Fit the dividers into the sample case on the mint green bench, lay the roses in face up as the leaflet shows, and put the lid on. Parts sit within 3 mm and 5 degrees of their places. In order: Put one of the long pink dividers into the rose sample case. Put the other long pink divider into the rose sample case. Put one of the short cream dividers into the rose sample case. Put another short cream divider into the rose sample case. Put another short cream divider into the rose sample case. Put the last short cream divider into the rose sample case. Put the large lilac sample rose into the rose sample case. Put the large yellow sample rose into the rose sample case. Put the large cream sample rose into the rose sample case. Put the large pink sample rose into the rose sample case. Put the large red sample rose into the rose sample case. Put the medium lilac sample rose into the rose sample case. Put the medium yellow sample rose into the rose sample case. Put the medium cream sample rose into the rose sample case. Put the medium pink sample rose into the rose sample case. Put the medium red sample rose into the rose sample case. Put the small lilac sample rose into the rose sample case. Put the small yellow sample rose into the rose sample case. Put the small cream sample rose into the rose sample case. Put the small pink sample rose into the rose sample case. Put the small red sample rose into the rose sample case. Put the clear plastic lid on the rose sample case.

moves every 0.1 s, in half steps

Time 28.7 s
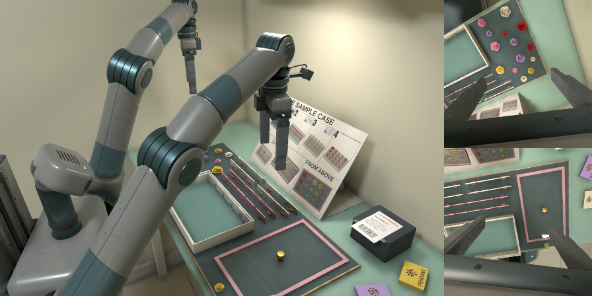C529 R526613439500600500516500401128e470581384 L466601543500600500483500599128e433563470

R497498496 L498498498
R497494496 L498494498
R497486496e505492503 L497484496e505488503
R498472498e504476501 L497470496e504474501
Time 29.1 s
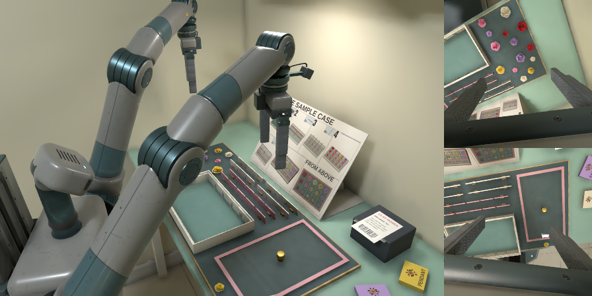C529 R526613439500600500516500401128e470581385 L466600543500600500483500599128e433562471

R498458498e504460501 L497456496e504458501
R497444496e505458507 L497444496e503452504
R497436496e508460513 L498436498e503450508
R497436496e508460513 L498434498e503450508
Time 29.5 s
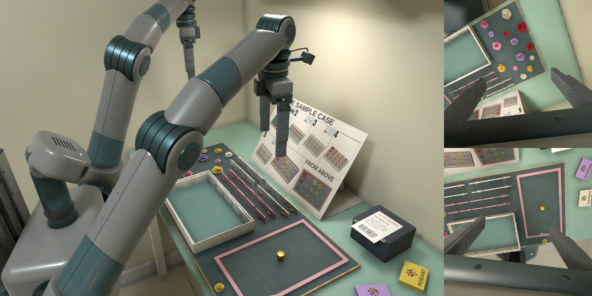C529 R526604438500600500516500401128e470573385 L466591543500600500483500599128e433554471

R498440498e507458509 L500440498e505450505
R498446498e505454505 L500444498e505450503
R497446496e505452503 L497446496e504448501
R497446496e505452503 L497446496e504448501
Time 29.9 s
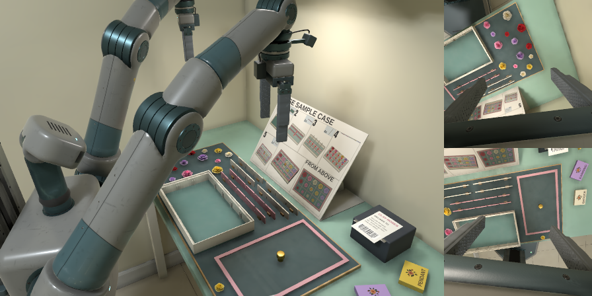C529 R526594439500600500516500401128e471564386 L466581543500600500483500599128e433545471

R497446496e505452503 L497446496e504448501
R497446496e505452503 L498444498e505450503
R498448498e505452503 L498446498e505450503
R498446498e505452503 L498444498e505450503
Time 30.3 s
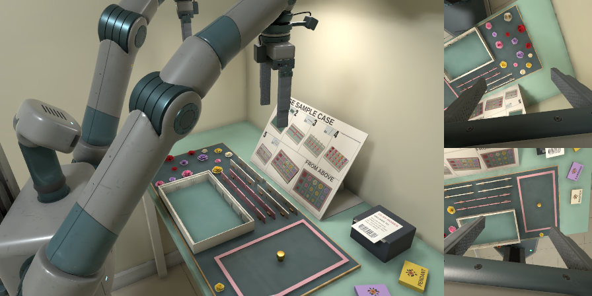C529 R526584439500600500516500401128e471555386 L466571543500600500483500599128e433536471

R497446496e505450503 L497446496e502448502
R497448496e504450501 L497446496e502448502
R497454496e502446498 L497452496e504448499
R497464496e499450494 L497462496e506454497
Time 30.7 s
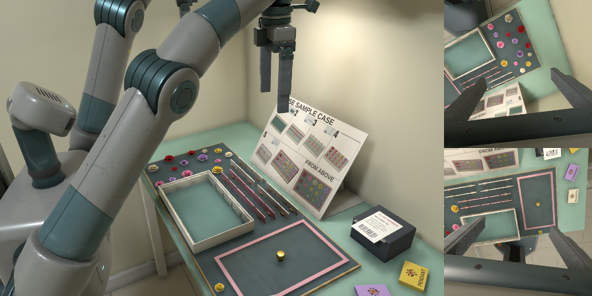C529 R526575439500600500517500401128e470545385 L466562543500600500483500599128e433526471

R497478496e501468496 Le504472499
L499490496
hold
hold
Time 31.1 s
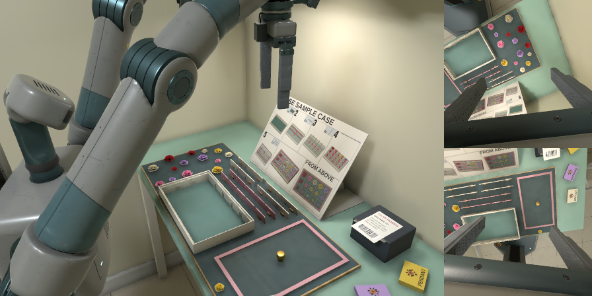C529 R526574439500600500516500401128e470541384 L466561543500600500483500599128e433523470

L498496498
hold
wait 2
Re512508498
hold
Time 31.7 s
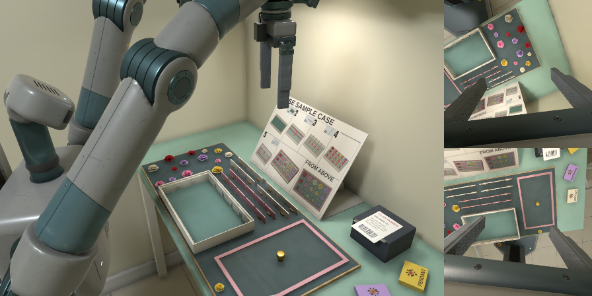C529 R526573439500600500516500401128e470541384 L466561543500600500483500599128e433523470

Re521512491
hold
Re519512495
hold
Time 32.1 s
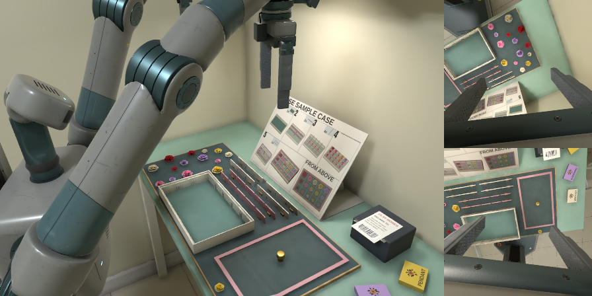C529 R526573439500600500517500401128e473542382 L466561543500600500483500599128e433523470

hold
hold
hold
B500499502
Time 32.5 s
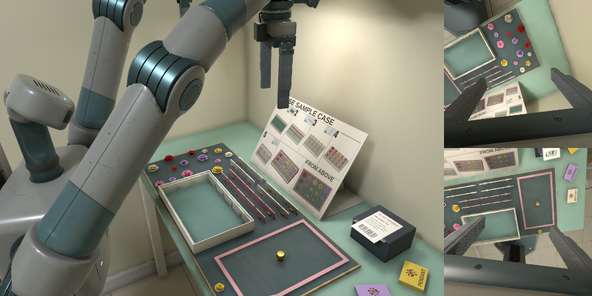C529 R526573439500600500517500401128e473542382 L466561543500600500483500599128e433523470

B500493511
B499482525
B499471540
B500463553
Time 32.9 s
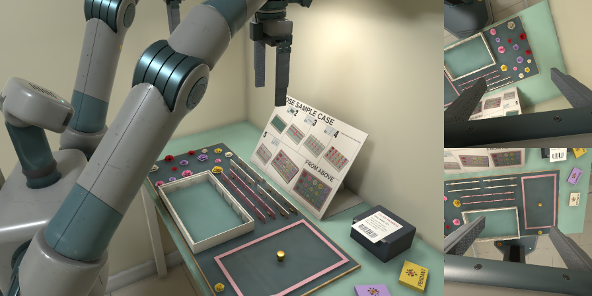C529 R523573443500600500526500403128e475542381 L454561541500600500474500597128e429523466

B500457562
B500453568
B501452570
B501454568
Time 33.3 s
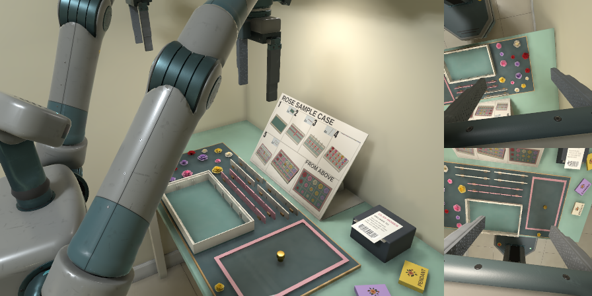C529 R516573450500600500545500411128e481542380 L428560532500600500455500589128e419523454

B500458561
B500465551
B500474539
B499484524
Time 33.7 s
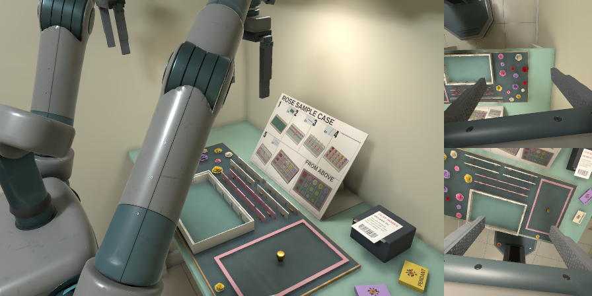C529 R510573454500600500557500418128e486542381 L411560523500600500443500582128e413523444

hold
hold
hold
hold
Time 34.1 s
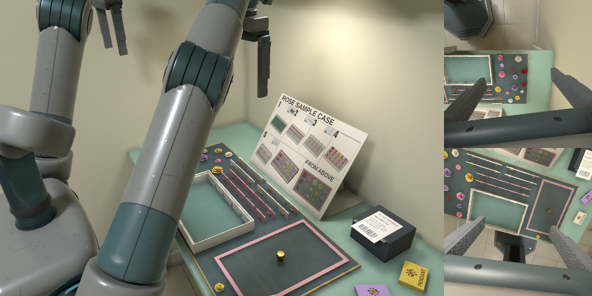C529 R509573455500600500558500418128e487542381 L410561523500600500442500582128e412523443

hold
R513512480500510500460 L513502490500516500460
R524530470500522500460e538486456 L525508488500530500460
R538546456500534500460e551480434 L532514487500542500460
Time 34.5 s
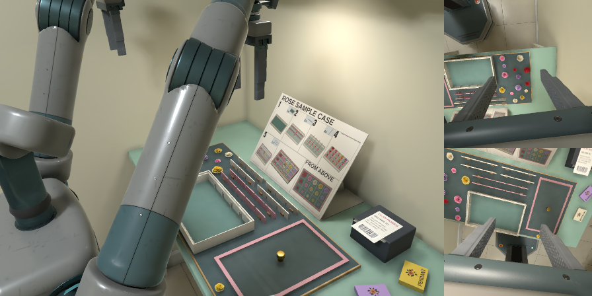C529 R512577452500600499551499414077e489540377 L413562522500600499452500588088e412522442

R545556449502540500460e554480425 L536512485502544500460e514502488
R548560442502544500460e560488425 L536512485502546500460e525506488
R550562442502546500485e558494429 L536514485500546500464
R550562444500546500500e557502435 L536514487500546500500e523506491
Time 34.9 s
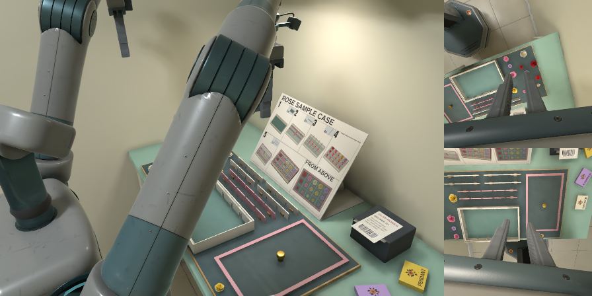C529 R521587442500600500526500404034e498537363 L419564520500600500478500597022e415523439

R550562444500546500500e560508439 L537516489500546500500e529508492
R550562444500544500500e560514441 L534514487500546500500e527508490
R550562442500544500500e564520442 L536514487500546500500
R552562442500544500500e561524445 L536514485500548500500e517504489
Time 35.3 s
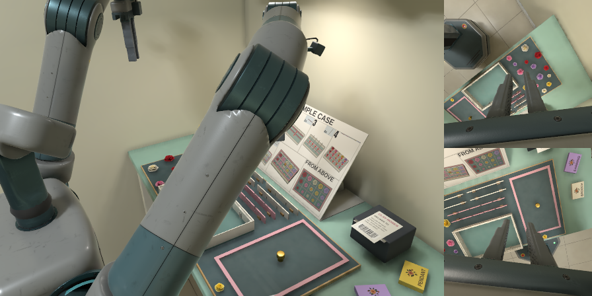C529 R530599433500600500499500400034e508539352 L426567518499600500506500600022e419524437

R550560444500546500500e563530444 L534514487500548500500e525510490
R550562444502546500500e559532447 L534514487500546498500e525510490
R551562446500546500500e561538449 L536514487500546498500e517506491
R551562446500546500500 L536514487500546498500e509502491
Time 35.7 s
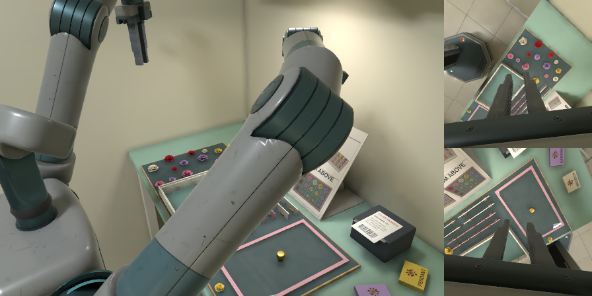C529 R539610424500600500472500404034e519543341 L432570516500600500534500594022e422525435

R548562444500544500500e550536452 L534514487502546500500e517506491
R548562444500544500500e549538450 L532516487502546500500e525510492
R548562444500544500500e553546450 L534516487500546500500
R551562446500546500500e552548452 L536514487500546500500
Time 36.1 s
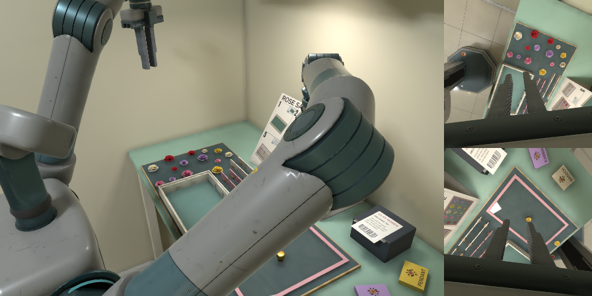C529 R548621414500600500447500415034e527550332 L438573514500600500558500581022e425525432

R551562446500546500500e544544453 L533514489500542500500e518508495
R550562444500546500500e544548453 L521508493500528500500e518510497
R548562444500546500500e540550454 L508504497500514500500
R551562446500546500500e544560453
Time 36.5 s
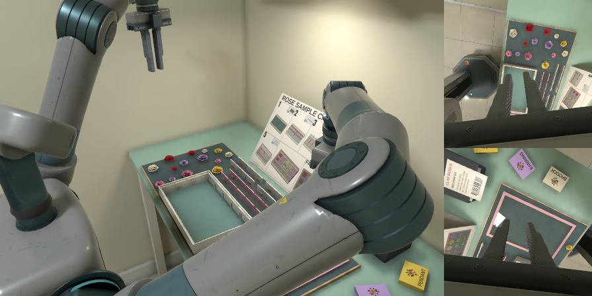C529 R557633405500600500426500433034e535558323 L442575513499600500571500571022e427526431

R549560448500544500500e538556456
R544554453500540500500
R535544461500532498500 L498498498
R521528475500520498500
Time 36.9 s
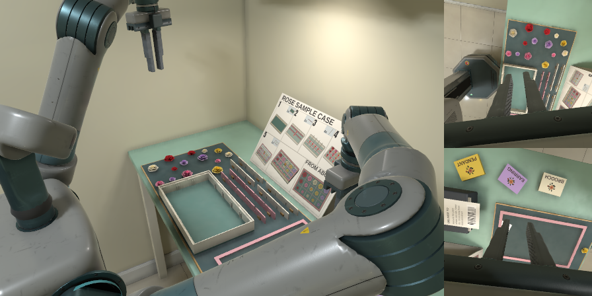C529 R564642397500600500412500452034e540565316 L442575513499600500571500571022e427526431

hold
hold
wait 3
R496496499 L496498501
L494498501
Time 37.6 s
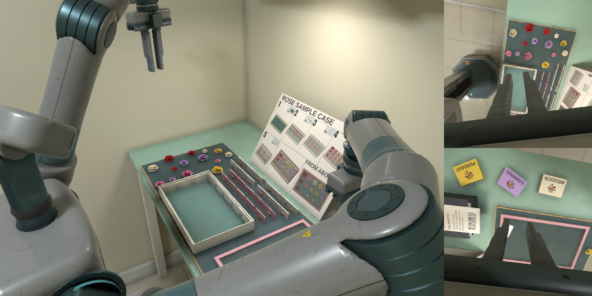C529 R565643396500600500411500454034e540566315 L442575513499600500571500571022e427526431

R496496501
hold
hold
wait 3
L494500501
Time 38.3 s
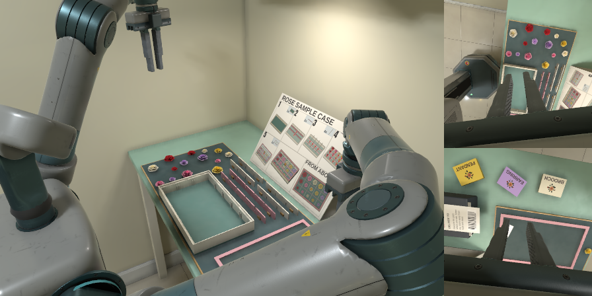C529 R565643396500600500411500454034e540566315 L442575513499600500571500571022e426526431

hold
L490498503502502500500
L489498506e509506507
L487498510502504500500e512508510
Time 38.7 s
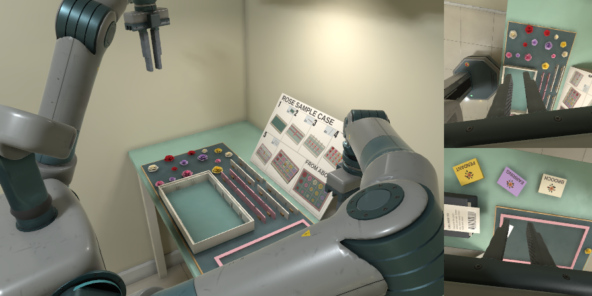C529 R565643396500600500411500454034e540566315 L441575514499600501571500570022e426526431

L486500512500504500500e514508514
L484498513500506500500e514508514
L482498513502506500500e514508514
L480498515502506500500e516512514
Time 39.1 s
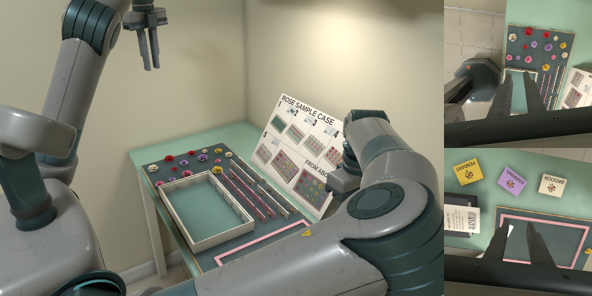C529 R565643396500600500411500454034e540566315 L438575516500600501574499567022e428527433

L476498516502506502500e516512516
L474496518502508502500e517512518
L473496520504508501500e519514517
L473496520504510501500e519516519
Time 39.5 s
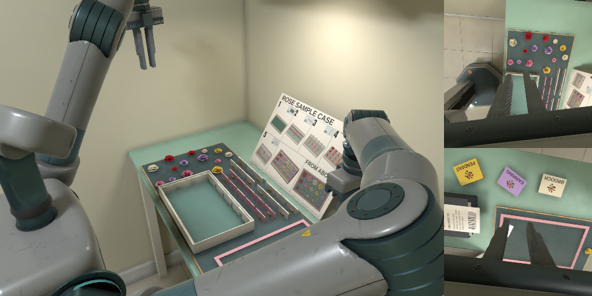C529 R565643396500600500411500454034e540566315 L434574519499600503577499564022e431529435

L471494520505510503500e521516519
L469492521505512503500e521516521
L467490523507512503500e524518523
L465490523507512503500e524520523
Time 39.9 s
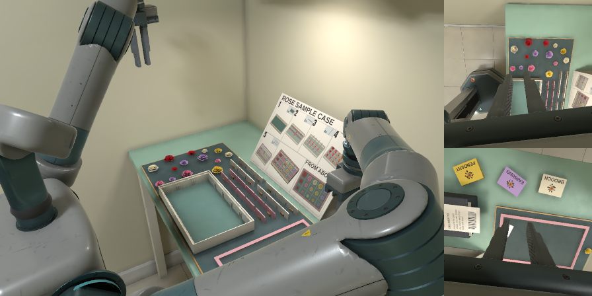C529 R565643396500600500411500454034e540566315 L429573523498600506581498559022e434531438

L465488521507514505500e526522523
L462486520507516507500e526522523
L462482520509518509500e528524522
L462480520509518509500e528526522
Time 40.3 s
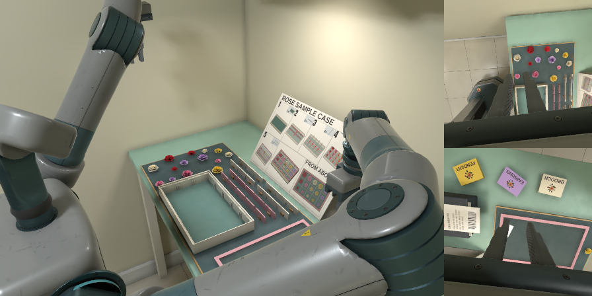C529 R565643396500600500411500454034e540566315 L424571527495599511586499551022e437535441

L462478518510518511500e530528524
L462474518510520511500e530530524
L464472515512522512500e532530524
L468468513512524514500e532532524
